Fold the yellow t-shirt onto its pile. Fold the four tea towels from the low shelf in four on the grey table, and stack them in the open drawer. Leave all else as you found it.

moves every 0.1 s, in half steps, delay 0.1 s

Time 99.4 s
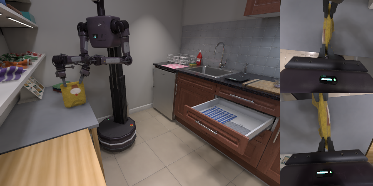C523 R342596516500600500550500413007e358551603 L366595530457587475450500587007e468556590

B497504490
B498503493
hold
hold
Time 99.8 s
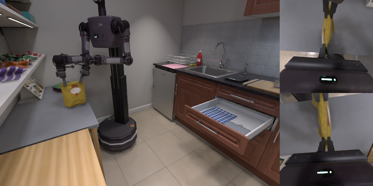C523 R341596519500600500547500412007e360551606 L365595532456587476453500588007e469556588

hold
hold
hold
hold
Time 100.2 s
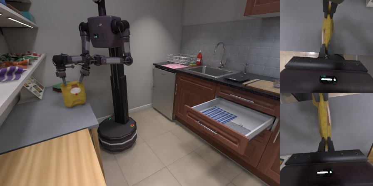C523 R341596519500600500547500412007e360551606 L365595532456587476453500588007e469556588

hold
hold
hold
hold
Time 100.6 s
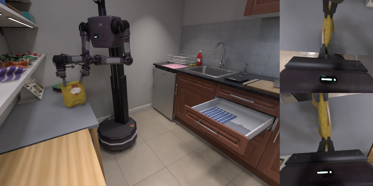C523 R341596519500600500547500412007e360551606 L365595532456587476453500588007e469556588

hold
hold
hold
hold
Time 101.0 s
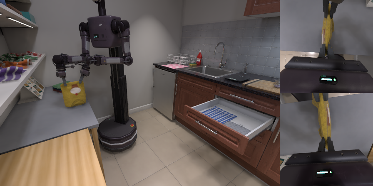C523 R341596519500600500547500412007e360551606 L365595532456587476453500588007e469556588

hold
hold
hold
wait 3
Re503494486
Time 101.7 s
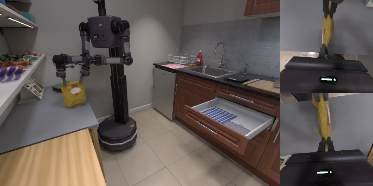C523 R341596519500600500547500412007e360551606 L365595532456587476453500588007e469556588

hold
Re503494486
R498496501496502499500 L496496499494502499500
R491492502490504498500 L492492498490504498500
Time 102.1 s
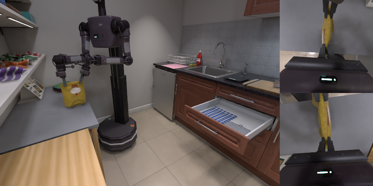C523 R341596519500600500547500412007e361550604 L365595532456586476453500588007e469556588

R484488500482506498500 L487486495485506494500
R480484499476510496500 L481482493479508493500
R476482498474512496500 L478482490475510492500
R474480496472512495500 L476480488473510491500
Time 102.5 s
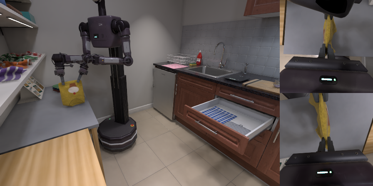C523 R337593518503599485541486410007e362552607 L361592530458585467458514589007e470555575

R472478497470512495500 L474478487471510491500
R472478497468512496500 L476478490471510491500
R472478497468512496500e506504518 L476476490471510491500
R471476499470512495500e501504513 L476478490472510489500
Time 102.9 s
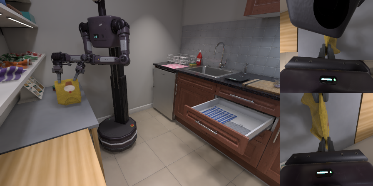C523 R330589517504593463532463413007e366554613 L356587527462579452466536587007e466550553

R471476499470512495500 L474478489472510489500
R469476498470512495500e499504520 L474476489471510491500
R471476499470512497500e492504523 L476474490471510491500
R471476499470512497500e498504522 L475476492473510491500
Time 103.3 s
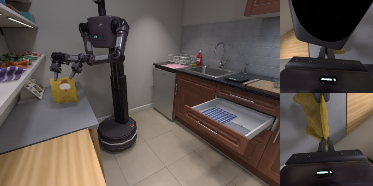C523 R323584516503582443522443421007e367554617 L350583524463570438476557578007e455540537

R475476500472510495500e504502516 L477478492475510492500
R480478499476508496500e506500510 L481480493477508492500
R484484500482508498500 L487484495483506494500
R490490499488506499500 L493490496491504496500
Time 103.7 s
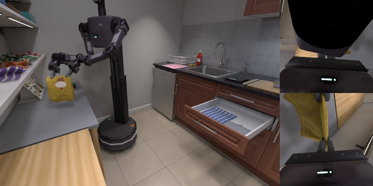C523 R318579516501569428515428432007e368555621 L344578521463560429485572568007e444531529

hold
R504496501498500500500 L504496501498500500500
hold
R502498500 L501498502
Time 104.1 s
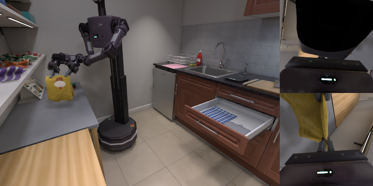C523 R317578516501566425513426434007e369555622 L344577521464558427487574566007e442529528

hold
hold
hold
hold
hold
